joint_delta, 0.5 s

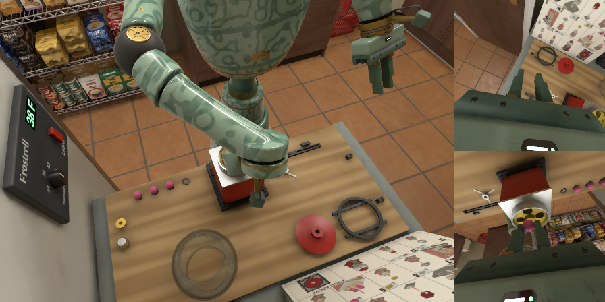R joints 86 23 -101 59 154 -123 -99, 465 -187 221, -50 2 -87, -3 -100 0, 23. L joints 121 32 -127 126 87 -82 -44, 452 169 320, 55 13 -82, 22 -97 0, 24. Torso joints 506. Base. Camera 787 -321 792, -53 16 -84, 34 94 -4

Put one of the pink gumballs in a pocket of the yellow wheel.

R499492502492500496496496 B500500500
